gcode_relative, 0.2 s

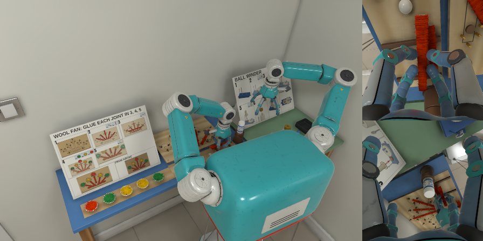R 378 -274 1019, -1 0 -100, -37 93 0, 126, tips 0 -73 123, 72 0 123, 0 72 123, -72 0 123. L 379 -45 845, 1 0 -100, 74 67 0, 21, tips 0 17 123, 18 0 123, 0 -18 123, -17 0 123. Base. Camera -418 555 1834, 69 -32 -65, -41 -91 2

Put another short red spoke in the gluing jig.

T2 G91 G1 X25.4 Y38.0 Z4.5 A0.0 B-0.1 C-13.4 S5.6
